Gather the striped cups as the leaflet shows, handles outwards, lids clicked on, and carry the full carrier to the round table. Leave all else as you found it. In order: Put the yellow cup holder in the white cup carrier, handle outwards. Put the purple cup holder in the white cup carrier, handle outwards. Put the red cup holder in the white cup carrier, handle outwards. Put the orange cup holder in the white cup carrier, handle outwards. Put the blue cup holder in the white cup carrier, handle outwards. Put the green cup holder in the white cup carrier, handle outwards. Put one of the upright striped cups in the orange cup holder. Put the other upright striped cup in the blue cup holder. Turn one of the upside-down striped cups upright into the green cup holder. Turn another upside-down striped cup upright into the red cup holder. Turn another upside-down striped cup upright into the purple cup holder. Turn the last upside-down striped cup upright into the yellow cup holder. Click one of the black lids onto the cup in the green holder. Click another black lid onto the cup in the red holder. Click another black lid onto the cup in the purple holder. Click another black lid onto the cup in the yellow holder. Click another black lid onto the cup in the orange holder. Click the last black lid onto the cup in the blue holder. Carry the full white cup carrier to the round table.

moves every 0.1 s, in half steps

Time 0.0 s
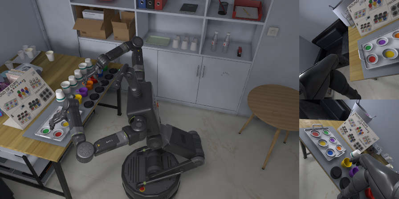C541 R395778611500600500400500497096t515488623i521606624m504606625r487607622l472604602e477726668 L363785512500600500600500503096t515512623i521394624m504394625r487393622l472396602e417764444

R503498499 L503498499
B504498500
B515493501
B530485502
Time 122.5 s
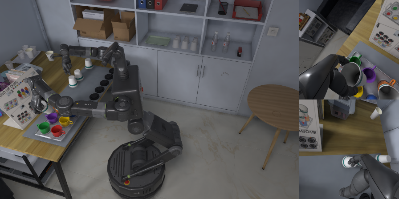C541 R332790665523592468445540573078t515500625i524593625m506594625r490540566l478539559e410753681 L317782552521592532552461576065t515493625i524413625m506414625r490459564l479461558e382737505

R493518558536468532500 L480504459457518530500
R493520558534470533500 L482510460461518531500
R496528550528472531500 L486530470470514525500
R498538540522478524500 L491554479480510518500e498520490
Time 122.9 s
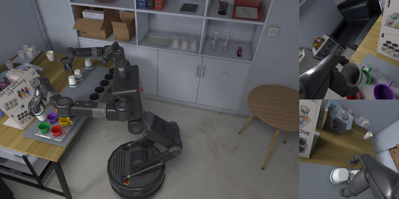C541 R329796678507600494424509565078t515500625i524593625m506594625r490540566l478539559e421754688 L312785544504600505566494575065t515493625i524413625m506414625r490459565l479461559e382737502

R499542523513486516500 L496558488490504509500
R500538506 L500544496
R503522499 L501520498
L503506499
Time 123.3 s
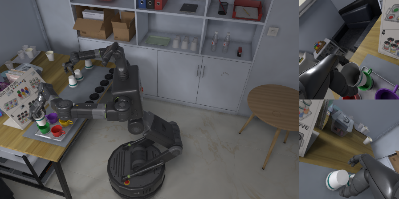C541 R329803681500600499420500560078t515500625i524593625m506594625r490540566l478539559e425756689 L311795543500600500567500574065t515493625i524413625m506414625r490459565l479461559e381741501

R503496499 Lt501500500
hold
hold
Lt500499500
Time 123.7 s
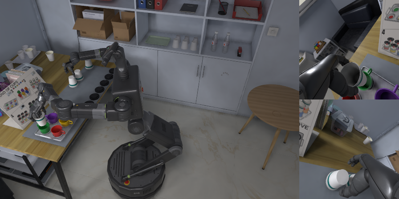C541 R329803681500600499420500560078t515500625i524593625m506594625r490540566l478539559e425756689 L311795543500600500567500574065t515494625i524413625m506414625r490459565l479461559e381741501

R501500498 L503500499
R501510498 L505514498
R503524499 L505532498
R503540499e496502498 L505546498t499499500
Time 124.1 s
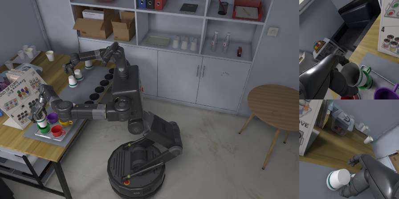C541 R329807681500600499420500560078t515500625i524593625m506594625r490540566l478539559e425756689 L312799543500600500567500574065t515494625i524413625m506414625r490459565l479461559e381743501

R503550499502500501500e499508497 L504550500499500502500
R503544499e497510497 L504550500
R503532499 L503544499
R503516499 L501540498
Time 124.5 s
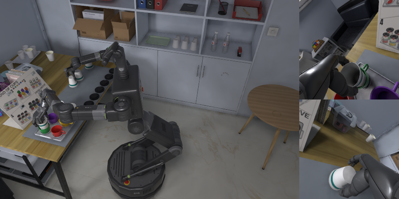C541 R329816681500600500420500560078t515500625i524593625m506594625r490540566l478539559e425758689 L312809543500600500567500574065t514493624i524413625m506414625r490459565l479461559e381748502

L503532499500500500500
L503520497
hold
Lt501499500
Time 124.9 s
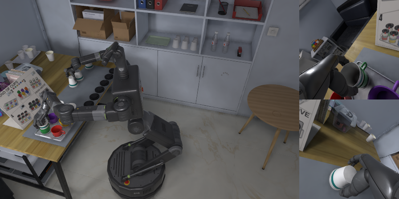C541 R329816681500600500420500560078t515500625i524593625m506594625r490540566l478539559e425758689 L312813543500600500567500574065t514493624i524413625m506414625r490459565l479461559e382751502

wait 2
Lt500499500
hold
R501494498
hold
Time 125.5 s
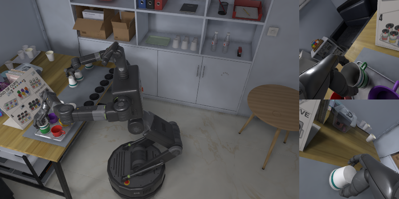C541 R329816681500600500420500560078t515500625i524593625m506594625r490540566l478539559e425758689 L312813543500600500567500574065t515493624i524413625m506414625r490459565l479461559e382751502

hold
hold
Rt500501500i500498500m500497500
Rt500507500i500492500m500492500 Lt500499500
Rt500510500i500488500m500488500 Lt500501500i500499500m500499500
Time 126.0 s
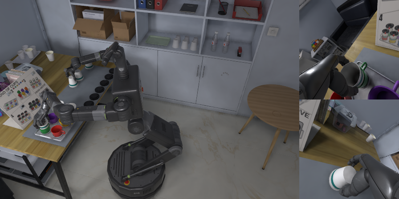C541 R329816681500600500420500560069t515504625i524588626m506588625r490540566l478539559e425758689 L312813543500600500567500574065t515493624i524413625m506414625r490459565l479461559e382751502

Rt500510500i500489500m500489500 Lt500502500i500498500m500498500
Rt500509500i500495500m500495500 Lt500503500i500497500m500497500
Rt500502500i500497500m500497500 Lt500503500i500497500m500497500
Rt500498500i500499500m500499500 Lt500507500i500494500m500493500
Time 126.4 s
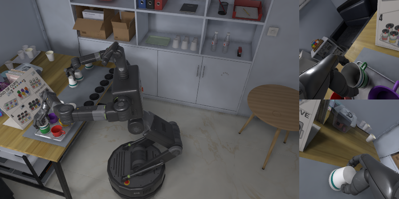C541 R329816681500600500420500560054t515511625i524580626m506581626r490540566l478539559e425758689 L312813543500600500567500574072t515497624i524409625m506411625r490459565l479461559e382751502

Rt501512498i499492499m500492498r500500499l501500499 Lt500511500i500489500m500488500r500500501
Rt502529495i499486498m500485496r500500497l501500497 Ll500500501
Rt503535492i499483497m499483495
R503494499t502526495i499487498m499487497r500500497l501500497 L503494499
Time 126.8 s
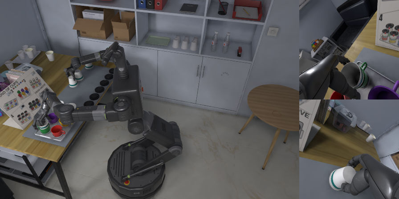C541 R329816681500600500420500560047t515515624i524577625m506577625r490540563l479539557e425758689 L312813543500600500567500574093t515507624i524399625m506400625r490459566l479461560e382751502

R503480499t501520497m500488498r500500497 L503480499
R503460499t500513498i499491499m500492499l500500498 L503462499
R501436498t500508499i499494499m500495499r500500497l500500498 L503438499503500499500
R502416496499500497500t500506499i500497499m500497499l500500498 L506420502506498496500e497456501
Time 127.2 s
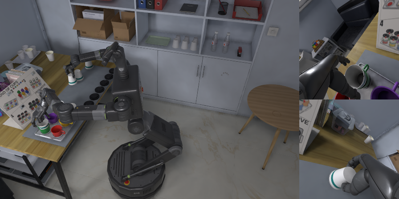C541 R329807681500600500420500560045t515515624i523575625m506575625r491540559l479540554e425756689 L312804543500600501567499574093t515507624i524399625m506399625r490459566l479461560e381748501

R502400486494506493500t500503500i500498500m500498500r500501498l500501498 L512422514517492485500e501456507
R503398471488512486500t500502500i500499500m500499500 L518434525530486475500
R503412451481520479500t500501500i500499500r499502500l500501500 L521454533539482469500
R505436435473526471500t500501500m500499500r499501502l500500502 L521468533543482470500
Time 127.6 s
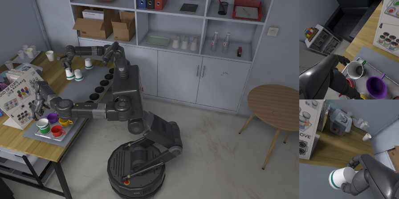C541 R329789675510599489427514567046t514514624i524575625m506575625r490541558l479541553e419753687 L316793549516596522557473577093t515507624i524399625m506399625r490459566l479461560e381741503

R508458428470530468500i500499500m501500500r500500503l500499503 L522480531542482472500
R509470426467530469500t500501500i500500501r500500503e441488460 L524482531544482473500
R511482427464530472500t501500500r500500503l501499502e451488467 L526484530544482473500
R512488429463530474500l501500502e458494470 L528484531545482475500
